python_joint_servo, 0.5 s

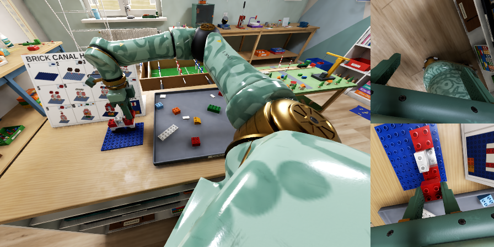R joints 121 46 -107 94 -111 103 -30, 565 -267 899, -1 -1 -100, 67 -74 0, 30. L joints 30 44 -40 122 87 -123 93, 397 240 665, 0 0 -100, 0 -100 0, 110. Torso joints 195. Base. Head -58 46. Camera 176 -68 1228, 37 -59 -72, -85 -53 0
right.servo_j([2.119, 0.811, -1.860, 1.632, -1.944, 1.801, -0.518])
right.gripper.move(0.030)
left.servo_j([0.522, 0.772, -0.691, 2.121, 1.511, -2.155, 1.619])
left.gripper.move(0.110)
torso.move(0.195)
base.move(0.000, 0.000, 0.000)
head.move(-1.012, 0.803)

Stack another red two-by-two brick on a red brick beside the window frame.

right.servo_j([2.076, 0.780, -1.853, 1.589, -1.946, 1.756, -0.518])
right.gripper.move(0.019)
left.servo_j([0.522, 0.772, -0.691, 2.120, 1.511, -2.154, 1.618])
